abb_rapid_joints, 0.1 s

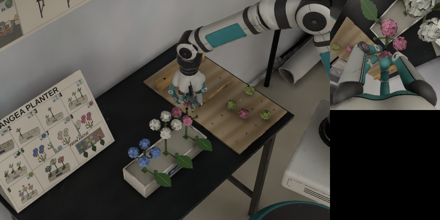R joints -7 21 109 0 50 27, 554 65 219, 0 0 -100, 94 -34 0, 33, tips 0 -24 147, -11 5 124, 17 22 147, 13 -18 98, -24 -8 147. Torso joints 672. Base. Camera 37 1121 1545, 32 -56 -76, -87 -49 0
MoveAbsJ [-7.4,21.3,109.2,-0.2,49.7,27.5], vmax, fine, tool0;
g_MoveTo 33.4;
Set_thumb [0.0,-24.5,146.7];
Set_index [-10.7,5.3,124.0];
Set_middle [17.0,21.8,147.1];
Set_ring [12.5,-18.0,98.2];
Set_little [-23.8,-8.0,146.7];
Set_torso [672.4];
Set_base [0.0,0.0,0.0];

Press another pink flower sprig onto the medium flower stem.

MoveAbsJ [-7.4,22.5,109.8,-0.2,47.7,27.5], vmax, fine, tool0;
g_MoveTo 18.5;
Set_thumb [0.0,-24.4,146.7];
Set_index [-11.7,4.9,123.3];
Set_middle [12.6,18.1,145.1];
Set_ring [11.8,-17.0,101.1];
Set_little [-19.3,-5.3,144.9];
Set_base [0.0,-0.1,0.0];
